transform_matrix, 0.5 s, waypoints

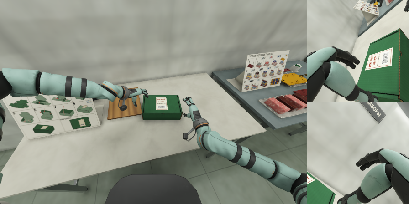R 471 -173 979, 78 20 -60, 60 4 80, 71, tips 12 -3 105, 18 81 106, 4 81 105. L 519 67 982, 18 -21 -96, -62 74 -28, 70, tips 13 2 105, 18 -81 105, 4 -80 105. Base. Head 0 43. Camera 120 -1 1410, 67 0 -74, 0 -100 0
right matrix: -0.178 0.602 0.779 0.471 0.980 0.036 0.196 -0.173 0.090 0.798 -0.596 0.979; gripper: 0.071; thumb: 0.012 -0.003 0.105; index: 0.018 0.081 0.106; middle: 0.004 0.081 0.105
left matrix: -0.767 -0.617 0.176 0.519 -0.642 0.736 -0.213 0.067 0.002 -0.277 -0.961 0.982; gripper: 0.070; thumb: 0.013 0.002 0.105; index: 0.018 -0.081 0.105; middle: 0.004 -0.080 0.105
base: 0.000 0.000 0.000
head: -0.002 0.749

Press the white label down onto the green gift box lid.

right matrix: -0.178 0.602 0.779 0.470 0.980 0.036 0.196 -0.173 0.090 0.798 -0.596 0.979
left matrix: -0.767 -0.618 0.176 0.519 -0.642 0.736 -0.213 0.069 0.002 -0.276 -0.961 0.982; middle: 0.004 -0.081 0.105
